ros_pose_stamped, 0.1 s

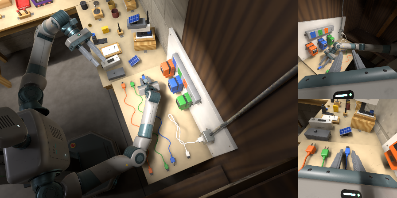R 682 271 25, 6 78 -62, 100 -8 0, 35. L 467 266 398, 38 -80 -47, -75 -56 35, 39. Base. Camera 522 -335 1278, 10 34 -93, 93 -37 -3
right_pose: {position: {x: 0.6818, y: 0.2710, z: 0.0252}, orientation: {x: -0.660, y: -0.611, z: -0.320, w: 0.297}}
right_gripper: {position: 0.0348}
left_pose: {position: {x: 0.4667, y: 0.2664, z: 0.3982}, orientation: {x: 0.802, y: -0.302, z: 0.372, w: 0.357}}
left_gripper: {position: 0.0387}
base: {forward: 0.0000, left: 0.0000, turn_left: 0.000}

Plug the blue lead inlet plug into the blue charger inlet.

right_pose: {position: {x: 0.6820, y: 0.2764, z: 0.0189}, orientation: {x: -0.661, y: -0.611, z: -0.321, w: 0.296}}
left_pose: {position: {x: 0.4667, y: 0.2661, z: 0.3983}, orientation: {x: 0.802, y: -0.302, z: 0.372, w: 0.357}}
base: {forward: -0.0001, left: 0.0000, turn_left: 0.000}
